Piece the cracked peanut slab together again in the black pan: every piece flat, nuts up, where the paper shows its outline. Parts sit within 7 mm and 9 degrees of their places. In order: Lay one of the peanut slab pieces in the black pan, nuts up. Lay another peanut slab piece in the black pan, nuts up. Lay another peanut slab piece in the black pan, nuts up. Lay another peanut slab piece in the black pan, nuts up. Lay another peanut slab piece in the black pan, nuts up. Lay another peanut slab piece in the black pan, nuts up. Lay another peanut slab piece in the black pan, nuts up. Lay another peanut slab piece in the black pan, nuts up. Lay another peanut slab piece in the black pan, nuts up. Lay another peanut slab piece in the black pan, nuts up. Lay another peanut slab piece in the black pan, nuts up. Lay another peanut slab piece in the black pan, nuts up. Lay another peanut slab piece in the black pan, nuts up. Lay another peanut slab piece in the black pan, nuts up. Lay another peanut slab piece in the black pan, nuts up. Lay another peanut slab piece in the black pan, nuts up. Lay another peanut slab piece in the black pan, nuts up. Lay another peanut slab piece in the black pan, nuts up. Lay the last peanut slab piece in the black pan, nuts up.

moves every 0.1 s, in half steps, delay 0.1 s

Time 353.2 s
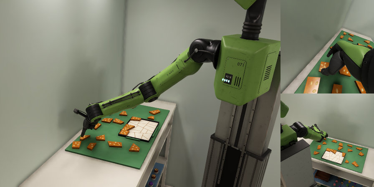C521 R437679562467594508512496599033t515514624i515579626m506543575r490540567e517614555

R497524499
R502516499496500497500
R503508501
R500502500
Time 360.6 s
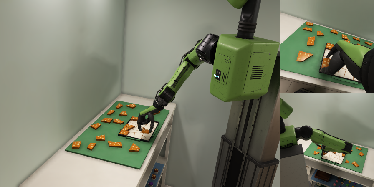C521 R518672568499595468410513542025t514518624i515571625m506543569r490541560e581586624

R498552506499500504500
R499550502
R501534498499498502500
R501518496
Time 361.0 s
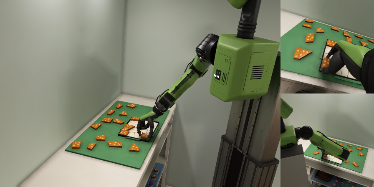C521 R518681569498594467410512541025t514518624i515571625m506543569r490541560e591597617

R500506494500500500500
hold
hold
R501500498
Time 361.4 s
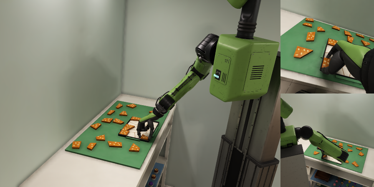C521 R518682568497594467410512541025t514518624i515571625m506543569r490541560e592599616

hold
Rt500504500i500497500
R500498500t500501500i500499500
Rt500499500i500501500
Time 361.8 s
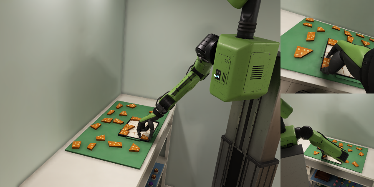C521 R518682568497594467410512541025t514517625i515572625m506543569r490541560e592599616

R500498500t500498500i500502500
R500496500t500497500i500503500
R500478503501500498500t500495500i500504500
R502460507503500497500t500498500i500505500m500500503r500499502
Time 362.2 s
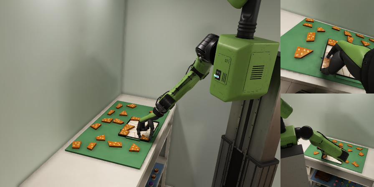C521 R518680568498595467410512541030t514514625i515575625m506543569r490541560e590596618

R505454515505500494500t501499500i500504500m500500504r500499504
R509458521509502492500t501501500m500500504r500499504
R505474512m500500503r500500503
R502490504i500501500r500500502
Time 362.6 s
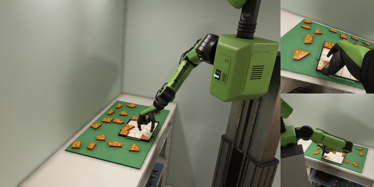C521 R519672572502596472411514543033t515514625i515579625m506543573r490540565e578582625

hold
hold
R503500500500500500500
hold
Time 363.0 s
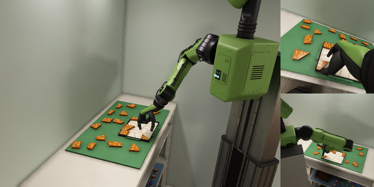C521 R520672572502596472411514543033t515514625i515580625m506543574r490540566e577582626

R500500500
hold
hold
R487502512503514503500
R471504525505530507500
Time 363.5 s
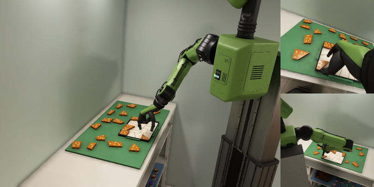C521 R518672573500596473412513546033t515514625i515580625m506543574r490540566e578583625

R467504529505536507500
R470502529505538507500
R468502528505538507500
R468502528505536507500
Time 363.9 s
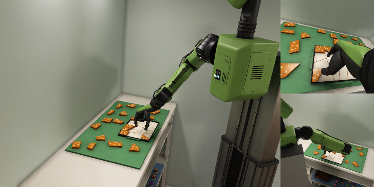C521 R511673580488597478428507569033t515514625i515580625m506543574r490540566e581592621

R468502528503536505500
R467502529503538505500
R467500529503538505500
R468500528503536505500
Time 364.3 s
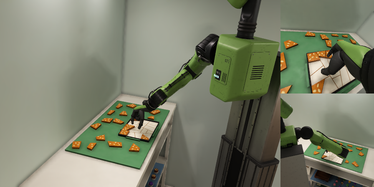C521 R504674586479596485450503587033t515514625i515580625m506543574r490540566e581601616

R468500528503536505500
R470500529503538505500
R470498529505538504500
R470498529505536504500
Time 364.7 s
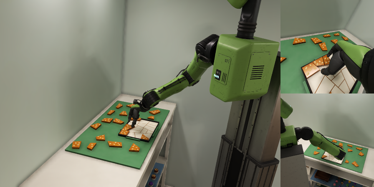C521 R497674592472596494476499597033t515514625i515580625m506543574r490540566e577609610

R471500528502536504500
R471500528502538504500
R472498526503538503500
R472498526503538503500
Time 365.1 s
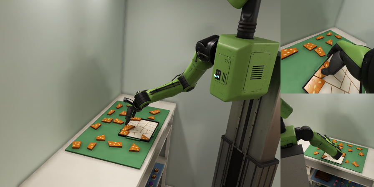C521 R491674599469595503504498600033t515514625i515580625m506543574r490540566e570615603

R472498526503538503500
R475498526503536503500
R476498525502536501500
R478498523502538501500
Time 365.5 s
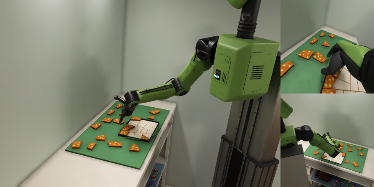C521 R485674604470595513532497595033t515514625i515580625m506543574r490540566e561618596

R479498521500538503500
R482498518502534501500
R491498511500522500500
hold
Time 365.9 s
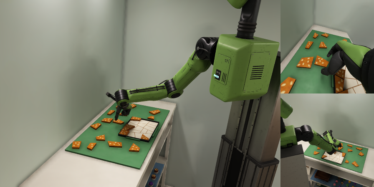C521 R481674608474594520553497585033t515514625i515580625m506543574r490540566e552619591

hold
hold
hold
hold
hold
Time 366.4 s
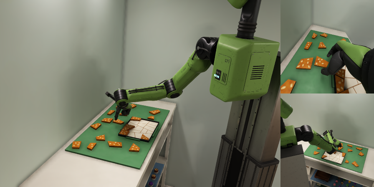C521 R482674608474594520554497584033t515514625i515580625m506543574r490540566e552619591

R500500500
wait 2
R492526519
R486548538497500497500t500501500i500499500
R490550531495500496500t501505500i501495500m500500499r500500499
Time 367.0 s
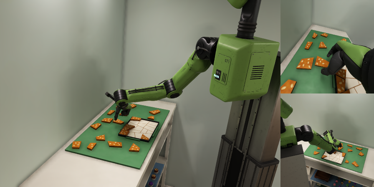C521 R481678611474595520553497584033t515514625i515580625m506543574r490540566e550619590

R494538513495500496500t500502500i500498500m500500501r500500501
R499520502t500505500i500496500m500500499r500500499
Rt500499500i500501500m500500501r500500501
Ri500501500
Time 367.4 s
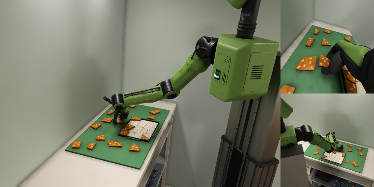C521 R479684614476596517553498584027t516518625i515576625m506543574r490540566e548619588

Rt499503500i500496500
Rt499504500
Rt499505500i500495500
Rt500505500i500495500
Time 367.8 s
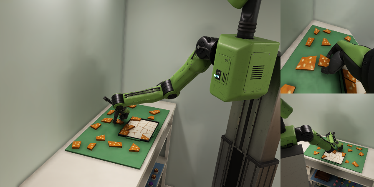C521 R479684614476596517553499585024t516519625i515573625m506543575r490540566e548619588

Rt499505500i500495500
Rt499502500i500498500
Rt499506499i500495499m500500498r500500498
Rt500506499m500500497r500500497
R503500503t500508499i501494499m500500497r500500497
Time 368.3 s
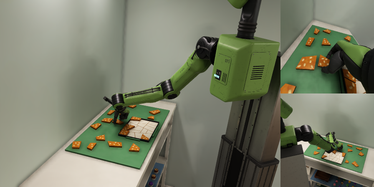C521 R479684614476596517553499585022t516520625i515570626m506543573r490540565e548619588

R503482503503500500500m500500497r500500497
R503462503506500502500m500500497r500500497
R502450501507500504500t500506499i500495499m500500497r500501498
R503452500507500504500
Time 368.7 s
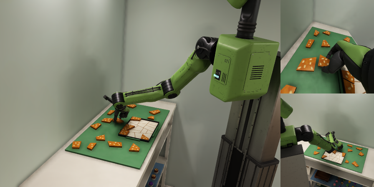C521 R479679614475595520553497584021t515521625i516570626m506543569r490540561e550618590

R503470500r500501499
hold
R500500500500500500500
hold
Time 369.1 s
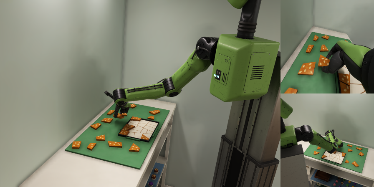C521 R480674614474594522553495584021t515521625i515571626m506543568r490541560e550618592

B500500498
B500500489
B500500472
B500500455
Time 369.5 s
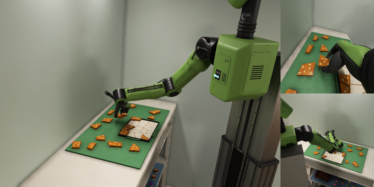C521 R482674617474594523555495583021t515521625i515570626m506543568r490541560e553618594

R502500504 B500500445
B500500446
B500500456
B500500473
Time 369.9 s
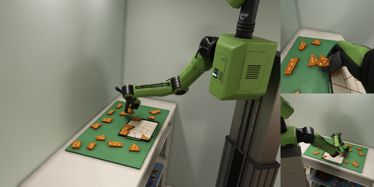C521 R500674637478594527567495574021t515521625i515571626m506543568r490541560e567617603

R498498496
R497498496
hold
hold
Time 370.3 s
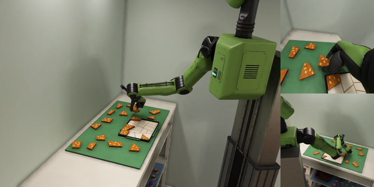C521 R503674639479594527570495572021t515521625i515571626m506543568r490541560e568618603

hold
R497498460495490504500
R491496420492480507500
R494494403489478508500
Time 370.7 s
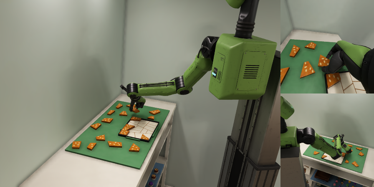C521 R502674633475594524566498575021t515521625i515571626m506543568r490541560e571619602

R496492404486478508500
R497494405485476510500
R498494412485478510500
R499496444490486506500
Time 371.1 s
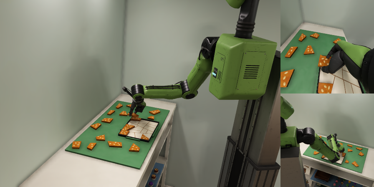C521 R501672613466593510552510585021t515521625i515571626m506543568r490541560e578624598

R497498480
R498502495
hold
R500500500
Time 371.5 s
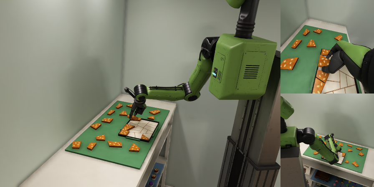C521 R501672608464593506548513587021t515521625i515571626m506543568r490541560e578624597

hold
hold
hold
hold
R504526502497500496500
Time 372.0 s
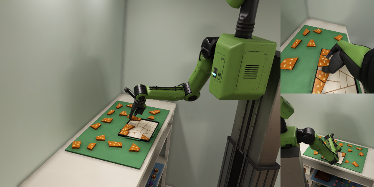C521 R501672608464593506548513587021t515521625i515571626m506543568r490541560e578624597

R506550501495500493500
R504550500494500494500
R500534500
R496516498498500499500
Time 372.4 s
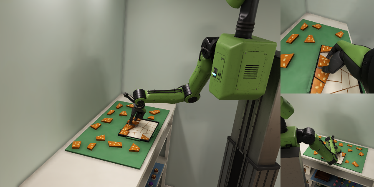C521 R502680608468595503549514586021t515521625i515571626m506543568r490541560e578626595

R495504497498500499500
R496500498
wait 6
Rt500503500i500497500
Rt500499500i500499500
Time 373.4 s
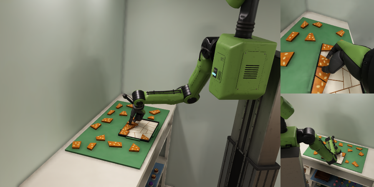C521 R501682608468595502549515586021t515521625i515571626m506543568r490541560e577626594

Rt500498500i500501500
R500494500t500497500i500503500
R502476496502500501500t500497500i500504500
R505456491504500502500t500496500i500505500m500500502r500500501
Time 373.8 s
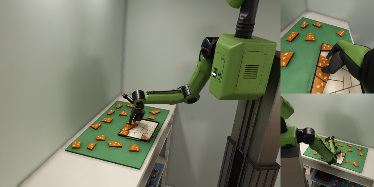C521 R501681608468595502549515586024t515519625i515573626m506543568r490541560e577626594

R510452478t500498500m500500504r500499503
R512460466498500499500m500500504r500499504
R509478475m500500504r500499504
hold
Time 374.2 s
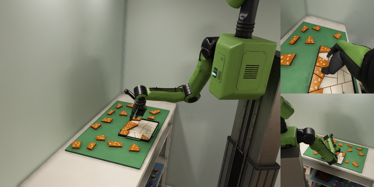C521 R503672603467595502549514586029t515516625i515577626m506543572r490540564e578626595

R500500500
Rr500500501
hold
hold
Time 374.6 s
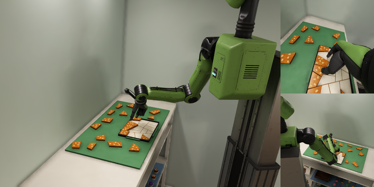C521 R503671602468595503549514586029t515516625i515577626m506543574r490540565e578626595

hold
hold
hold
B500500502
B500500508
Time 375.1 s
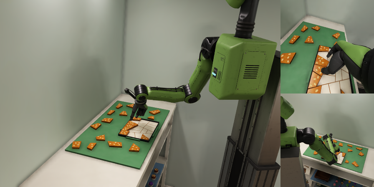C521 R503671602468595502549514586029t515516625i515577626m506543574r490540566e578626594

B500500512
B500500509
hold
R500500500
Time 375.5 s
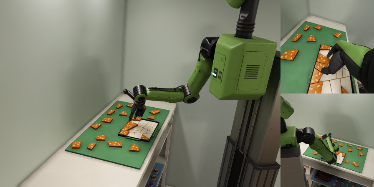C521 R501671599468595502547514587029t515516625i515577626m506543574r490540566e576626594

hold
hold
R486504524503490490500t500498500i500502500
R473508551507482481500t500489500i500511500
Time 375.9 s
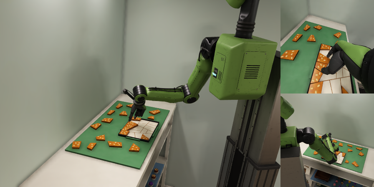C521 R501672600468595502546514588029t515516625i515577626m506543574r490540566e575625594

R469508565509478477500
R470506568507478476500
R471502569506478478500
R473500570506478478500
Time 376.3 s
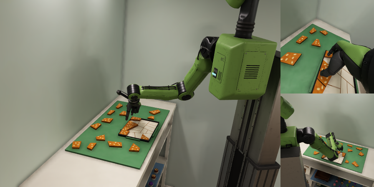C521 R495674614485599503532502595045t515506625i515588626m506543574r490540566e566621597

R475500571504476477500
R476500574501476478500
R477500572501476478500
R480498574500476479500
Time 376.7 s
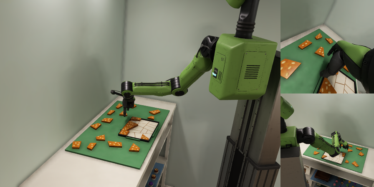C521 R490674630502600504515496599046t515505625i515588626m506543574r490540566e558616600

R483498573499474481500
R487498566498476483500
R494498543500486488500
hold
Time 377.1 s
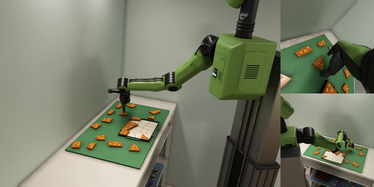C521 R486674645516599504497496600046t515505625i515588626m506543574r490540566e551611601

hold
hold
R500500500500500500500
hold
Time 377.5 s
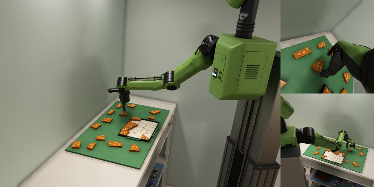C521 R487674645516599505496496600046t515505625i515588626m506543574r490540566e551611601

hold
R501500498
hold
hold
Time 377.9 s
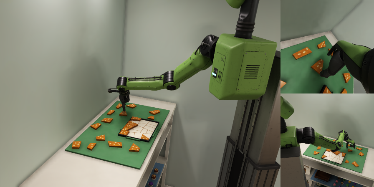C521 R487674645516599504496496600046t515505625i515588626m506543574r490540566e551611601

hold
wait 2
R499498497
hold
hold
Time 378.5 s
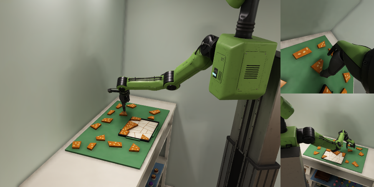C521 R486674645516599504496496600046t515505625i515588626m506543574r490540566e551611601

hold
R498526499497498505500
R498550499497498510500t500502500i500498500
R501550498497498510500i500499500
R503536499t500504500i500497500m500500497r500500497
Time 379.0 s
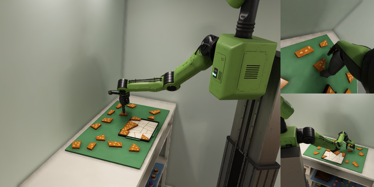C521 R486681645512599503495498600044t515506625i515587626m506543574r490540566e551613599

R503518499498500503500t500499500i500501500m500501500r500501500
Rt500503500i500497500m500500499r500500499
Rt500499500i500500499m500500502r500500502
R500500500t500503500i500498500m500500501r500499500
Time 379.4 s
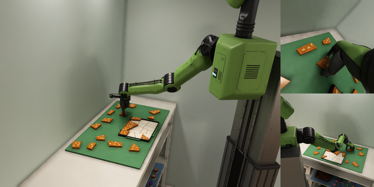C521 R486684645510599502495499600041t515508625i515585625m506543574r490540565e551614599

Rt500501500i500499500r500500501
Rt500503500i500495500
hold
Rt500503500i500495500
Rt500503500i500495500
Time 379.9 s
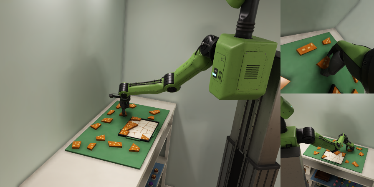C521 R486684645510599502495499600036t515511625i515580625m506544574r490540566e551613599

Ri500495500
Rt500501500i500498500
R501496498t500504500i500496500m500500498r500500498
R501480498502500497500m500500497r500500497
R500460500504500493500t501506499i501495499m500500497
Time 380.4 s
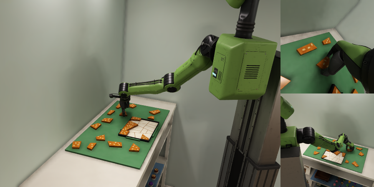C521 R486682645511599502495498600035t515511625i515578626m506544572r490540564e552613599

R497452501504502493500t500506499i501495499m500500497r500500497
R498454499504502493500m500500497r500500497
R499472497i500495500m500500497
R500490500r500501498
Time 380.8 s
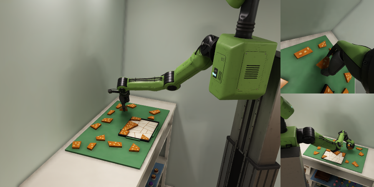C521 R486674644515599505496496600034t515512624i515578625m506544568r490540561e552612601

hold
hold
R502498492503484502500
R505496484508468502500
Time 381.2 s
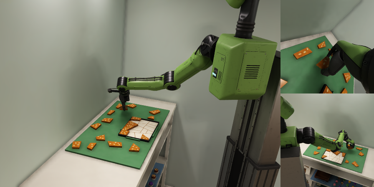C521 R486674644515599507491495599034t515512624i515578626m506544568r490541560e554612602

R509496480509464505500
R510498476508464507500
R512500472506462506500
R514498471507462504500
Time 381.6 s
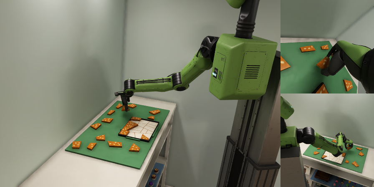C521 R488673640508598516464487593034t515512624i515578626m506544568r490541560e567613607

R517498471505462503500
R517500471504462505500
R518502469502462504500
R521502468501462503500
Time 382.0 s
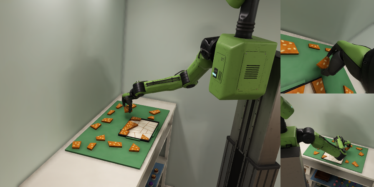C521 R492672634499598521440483578034t515512624i515578626m506544568r490541560e579609614

R522502466501462503500
R522500466499462502500
R524500467498462499500
R524502467498462499500
